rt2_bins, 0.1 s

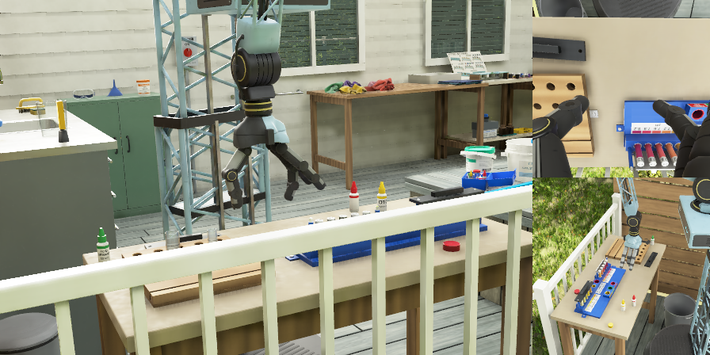R 391 -253 107, 0 1 -100, 36 93 1, 98, tips 0 -62 176, 30 124 157, 0 59 178, -30 124 157. Camera 1372 -1140 432, -72 66 -21, 68 73 -5

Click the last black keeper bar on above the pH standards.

0 113 112 126 129 127 128 91 128 128 128 128 128 128 128 128 128 128 128 128
